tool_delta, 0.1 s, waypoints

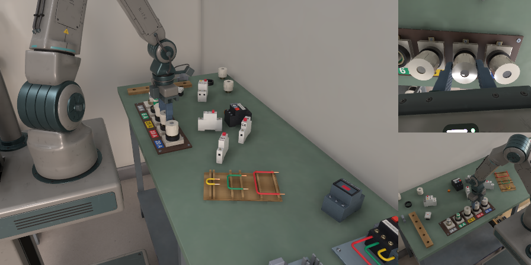R -111 512 948, 0 100 0, 49 0 -87, 39. Base. Camera 1378, 0 52 85, 100 0 0

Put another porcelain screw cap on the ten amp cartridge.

R501501503500500611490
